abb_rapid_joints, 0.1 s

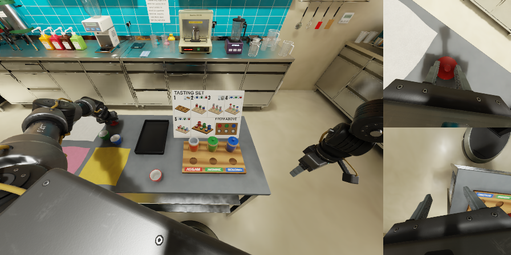R joints 103 43 -116 111 -71 3 117, 484 -310 193, 0 0 -100, -63 77 0, 76. L joints 65 58 -107 40 -29 2 126, 547 767 26, 37 32 -87, 66 -75 1, 36. Torso joints 891. Base. Head 20 49. Camera 123 27 705, 62 23 -75, 34 -94 0
T_ROB_R: MoveAbsJ [103.2,42.9,-115.6,111.3,-71.0,3.1,117.4], vmax, fine, tool0;
T_ROB_R: g_MoveTo 76.4;
T_ROB_L: MoveAbsJ [65.0,58.2,-106.7,39.9,-28.8,2.3,126.3], vmax, fine, tool0;
T_ROB_L: g_MoveTo 35.8;
Set_torso [891.5];
Set_base [0.0,0.0,0.0];
Set_head [20.0,48.8];

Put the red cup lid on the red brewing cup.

T_ROB_L: MoveAbsJ [65.0,58.2,-106.7,39.8,-28.8,2.3,126.3], vmax, fine, tool0;
T_ROB_L: g_MoveTo 32.8;
